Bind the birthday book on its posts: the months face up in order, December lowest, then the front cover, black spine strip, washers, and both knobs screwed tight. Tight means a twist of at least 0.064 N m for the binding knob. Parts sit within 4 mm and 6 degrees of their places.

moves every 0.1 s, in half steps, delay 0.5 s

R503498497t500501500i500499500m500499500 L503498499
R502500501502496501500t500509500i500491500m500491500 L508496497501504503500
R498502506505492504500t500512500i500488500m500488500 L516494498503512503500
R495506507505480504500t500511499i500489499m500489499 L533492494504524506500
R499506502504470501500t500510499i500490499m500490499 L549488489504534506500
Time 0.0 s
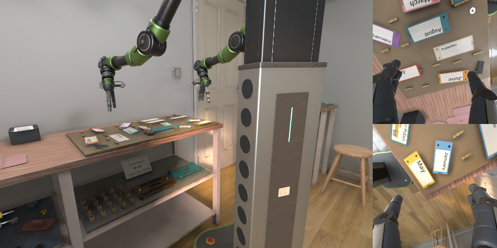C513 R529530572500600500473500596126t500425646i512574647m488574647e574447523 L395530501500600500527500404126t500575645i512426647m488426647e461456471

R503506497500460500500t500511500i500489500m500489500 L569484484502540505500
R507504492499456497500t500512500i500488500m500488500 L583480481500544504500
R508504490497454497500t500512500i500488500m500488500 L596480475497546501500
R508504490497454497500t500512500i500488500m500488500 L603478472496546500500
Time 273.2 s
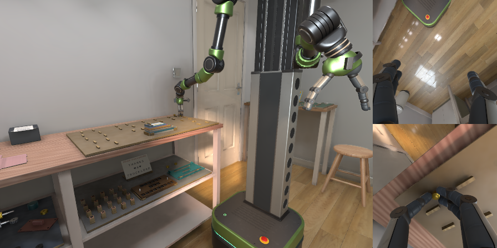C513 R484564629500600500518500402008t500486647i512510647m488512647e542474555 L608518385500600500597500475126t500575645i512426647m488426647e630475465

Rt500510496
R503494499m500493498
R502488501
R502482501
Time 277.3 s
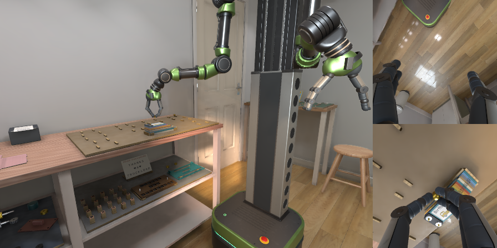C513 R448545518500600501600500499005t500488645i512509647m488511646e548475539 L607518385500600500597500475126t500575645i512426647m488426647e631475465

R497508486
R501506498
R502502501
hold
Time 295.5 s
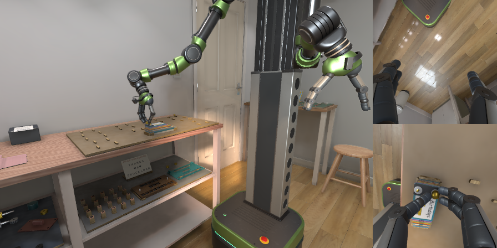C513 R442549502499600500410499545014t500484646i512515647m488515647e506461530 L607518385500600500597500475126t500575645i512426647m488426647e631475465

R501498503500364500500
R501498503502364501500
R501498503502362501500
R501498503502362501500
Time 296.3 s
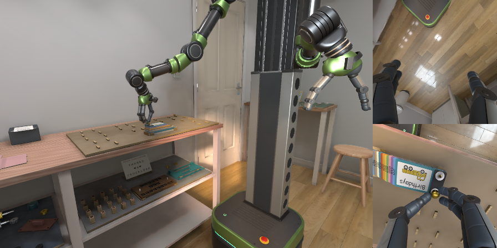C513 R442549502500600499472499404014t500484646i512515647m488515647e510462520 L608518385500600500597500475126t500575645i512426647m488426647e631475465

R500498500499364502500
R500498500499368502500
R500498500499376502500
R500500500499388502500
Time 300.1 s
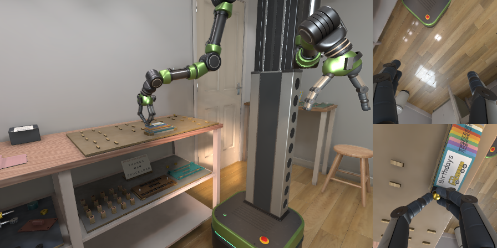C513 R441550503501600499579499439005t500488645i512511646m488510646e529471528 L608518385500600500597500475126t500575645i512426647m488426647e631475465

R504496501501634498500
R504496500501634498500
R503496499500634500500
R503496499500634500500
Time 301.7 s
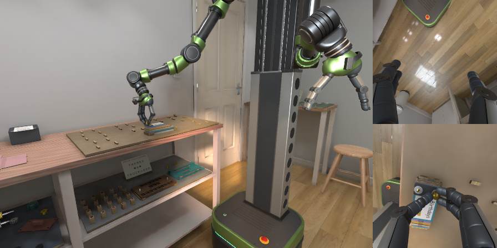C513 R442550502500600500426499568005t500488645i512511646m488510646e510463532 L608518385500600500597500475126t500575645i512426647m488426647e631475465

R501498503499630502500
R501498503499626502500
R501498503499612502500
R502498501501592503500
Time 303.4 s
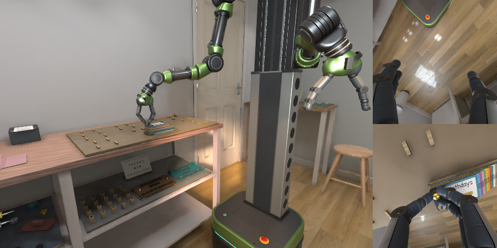C513 R441550502500600500590500543006t500488645i512511646m488511646e537474536 L607518385500600500597500475126t500575645i512426647m488426647e631475465

Rt500499500i500501500
R502498501500490500500t500499500
R502494501500474500500m500501500
R504492501500448500500
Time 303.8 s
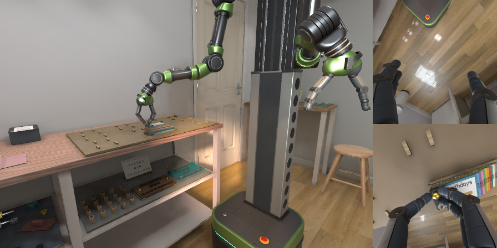C513 R441550502500600500590500543013t500485645i512515646m488514646e537474536 L608518385500600500597500475126t500575645i512426647m488426647e631475465

R502492501500420500500t500499500
R502496501500396500500
R500498500500380500500
R501498498497370501500
R501496498497364501500
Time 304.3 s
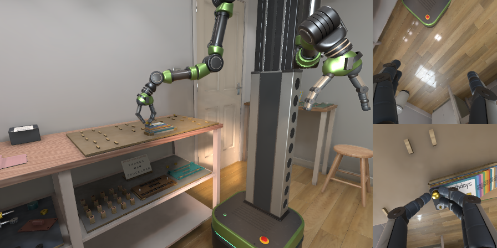C513 R442549502500600500583500555015t500484645i512515646m488515646e537474536 L608518385500600500597500475126t500575645i512426647m488426647e631475465

R502496501497362501500
R504496501500362500500
R504498501500364500500
R504498501501364498500
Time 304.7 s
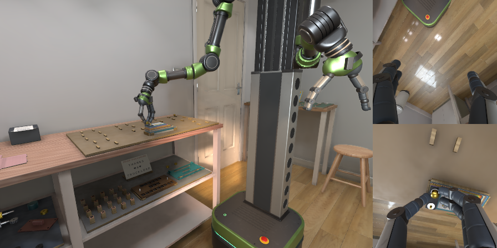C513 R442549502500600501531499595016t500483645i512516646m488516646e529472536 L608518385500600500597500475126t500575645i512426647m488426647e631475465

R504498501501364498500
R504496501501362498500
R504496501501362498500
R504496501501362498500
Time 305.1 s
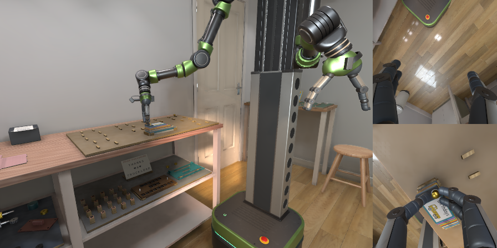C513 R442549502499600500460499592016t500483645i512516646m488516646e519468534 L607518385500600500597500475126t500575645i512426647m488426647e631475465

R503496503501364498500
R503496503503364499500
R503498503502364501500
R504498501502364501500
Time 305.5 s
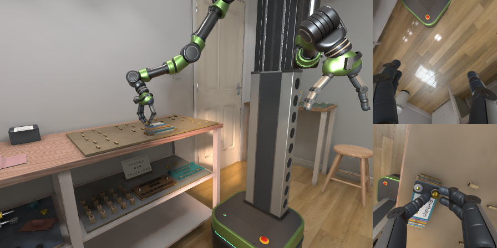C513 R442549502499600500406499533016t500483645i512516646m488516646e505460529 L607518385500600500597500475126t500575645i512426647m488426647e631475465

R503498503500362500500
R501498503502362501500
R501498503502362501500
R499498502502364501500
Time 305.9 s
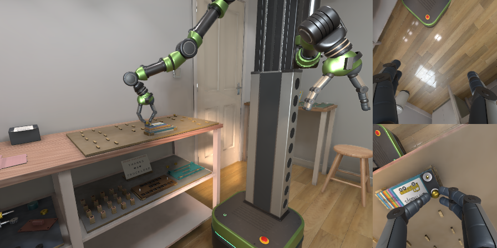C513 R442549503500600500411499454016t500483645i512516646m488516646e500455522 L607518385500600500597500475126t500575645i512426647m488426647e631475465

R499498502502364501500
R500498500502364501500
R502498501501364503500
R502498501499364502500
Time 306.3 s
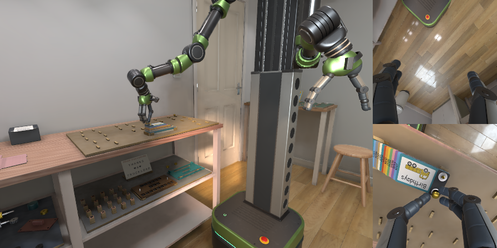C513 R442549503500600499484499401016t500483645i512516646m488516646e512463521 L608518385500600500597500475126t500575645i512426647m488426647e631475465

R502498501499366502500
R500498500499372502500
R500500500499380502500
R499502502499402504500
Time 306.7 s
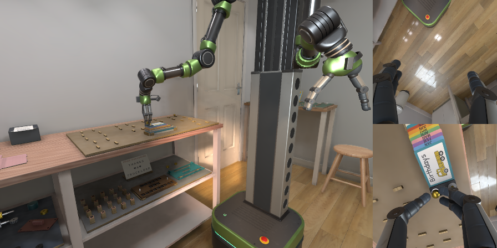C513 R441549502501600500561499421016t500483645i512516646m488516646e526470527 L608518385500600500597500475126t500575645i512426647m488426647e631475465

R499504502499428504500
R499504502499456502500
hold
hold
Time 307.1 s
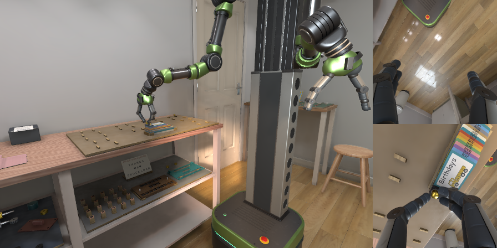C513 R442549502501600500598499478016t500483645i512516646m488516646e534473532 L608518385500600500597500475126t500575645i512426647m488426647e631475465

R502500501t500502500i500498500m500498500
Rt500504500i500496500m500496500
Ri500496500m500496500
Rt500504500i500496500m500495500
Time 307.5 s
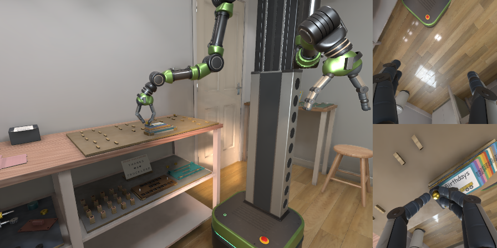C513 R441550502500600500598500520016t500483645i512516646m488516646e537474535 L608518385500600500597500475126t500575645i512426647m488426647e631475465

Rt500504500i500495500m500495500
Rt500501500i500499500m500499500
Rt500503499i500498499m500498499
Rt500506497i500496498m500495498
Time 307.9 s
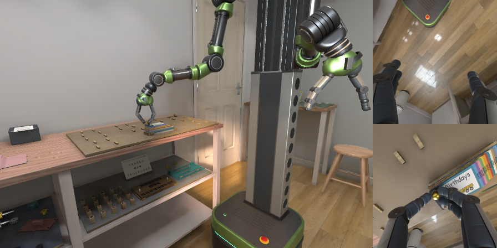C513 R441550502500600500598500521010t500486645i512513646m488513646e537474535 L608518385500600500597500475126t500575645i512426647m488426647e631475465

Rt500508496i500494497m500494497
hold
Rt500508497i500494498m500493498
Rm500494498
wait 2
R502498501500522500500
R504498501500548500500
R503498503500580500500
R503498503500602500500
R503498503502618501500
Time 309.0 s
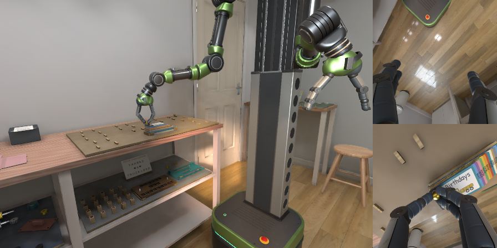C513 R441550502500600500598500521006t500488645i512511646m488511646e537474535 L608518385500600500597500475126t500575645i512426647m488426647e631475465

R503498503502628501500
R503498503502632501500
R503498503502634501500
R503498503502634501500
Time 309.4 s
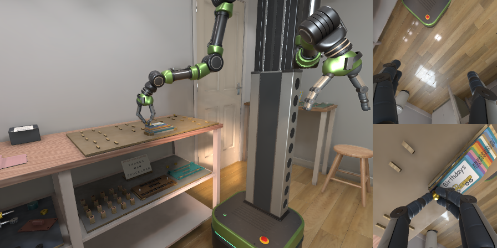C513 R441550502501600499598499482005t500488645i512510646m488510646e535473533 L607518385500600500597500475126t500575645i512426647m488426647e631475465

R503498503502636501500
R504498501503634499500
R504498501501634498500
R504498501501634498500
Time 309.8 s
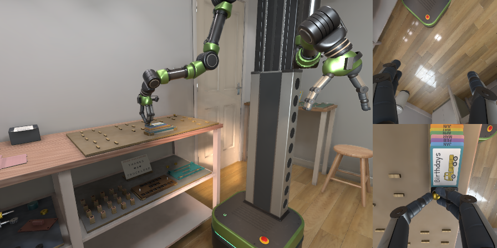C513 R442550503500600499565499424005t500488645i512510646m488510646e529471528 L608518385500600500597500475126t500575645i512426647m488426647e631475465

R504498501501634498500
R504496501501634498500
R503498499500634500500
R503498499500634500500
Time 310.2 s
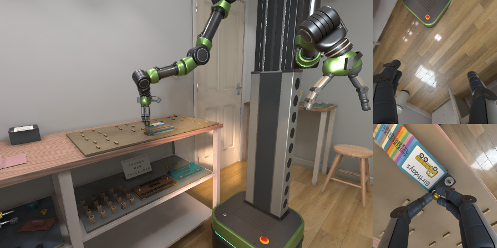C513 R442550503499600499480499402005t500488645i512510646m488510646e511462520 L608518385500600500597500475126t500575645i512426647m488426647e631475465

R502498501500634500500
R502498501498634499500
R502498501498634499500
R503498499498634499500
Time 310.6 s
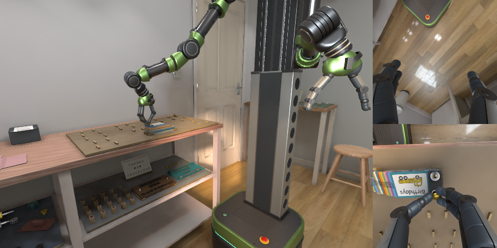C513 R442550502499600500416500446005t500488645i512510646m488510646e500455520 L608518385500600500597500475126t500575645i512426647m488426647e631475465

R501498498498634499500
R501498498497634501500
R500498500499634502500
R500498500499634502500
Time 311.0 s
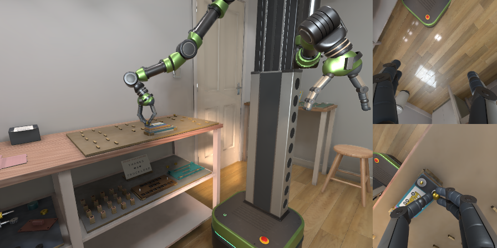C513 R442550502500600500403499524005t500488645i512510646m488510646e501457527 L608518385500600500597500475126t500575645i512426647m488426647e631475465

R500498500500634500500
R500498500499634502500
R501498503499634502500
R501498503499630504500
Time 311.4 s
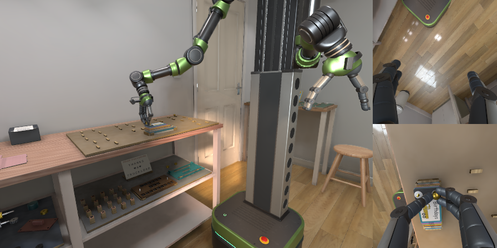C513 R442550502500600500441500581005t500488645i512510646m488510646e509463532 L607518385500600500597500475126t500575645i512426647m488426647e631475465

R501498503499624504500
R501498503501610503500
R501498503501592503500
R501498503501564503500
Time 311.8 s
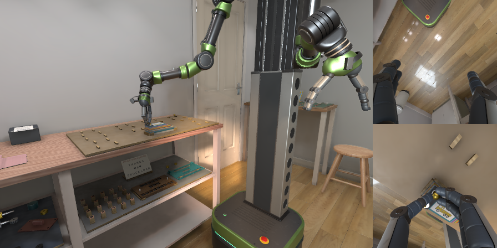C513 R442550502501600501527499596005t500488645i512510646m488510646e528471535 L607518385500600500597500475126t500575645i512426647m488426647e631475465

R501498503501536503500
hold
hold
hold
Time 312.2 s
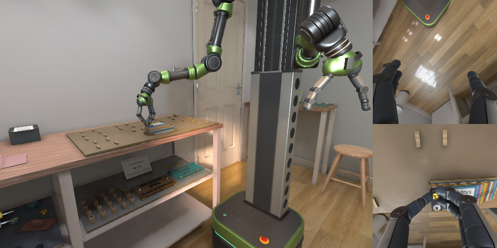C513 R441550502501600500582499557005t500488645i512510646m488510646e536473536 L608518385500600500597500475126t500575645i512426647m488426647e631475465

hold
Rt500504499i500497499m500497499
Rt500499500i500499500m500499500
Rt500499500i500502500m500502500
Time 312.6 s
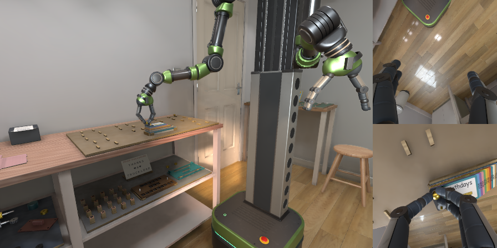C513 R441550502500600500590500544005t500488645i512510646m488510646e537474535 L608518385500600500597500475126t500575645i512426647m488426647e631475465

Rt500498500i500503500m500503500
Rt500498500i500503500m500503500
hold
Ri500502500m500502500
Ri500502500
R503496499500492500500
R503492497500478500500t500499500m500501500
